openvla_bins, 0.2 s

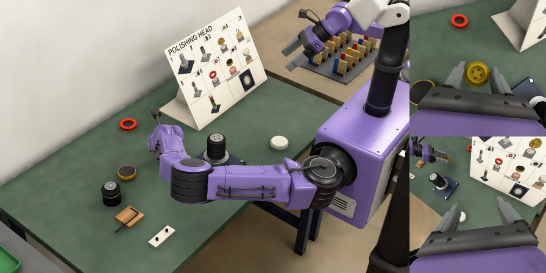R 271 -252 1831, -71 56 42, -3 -63 78, 82. L -139 22 1790, -17 7 98, 97 -13 18, 57. Base. Camera 1215, 1 -78 -63

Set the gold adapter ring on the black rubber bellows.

128 128 128 128 128 128 223 156 125 103 128 152 148 130 128 128 128
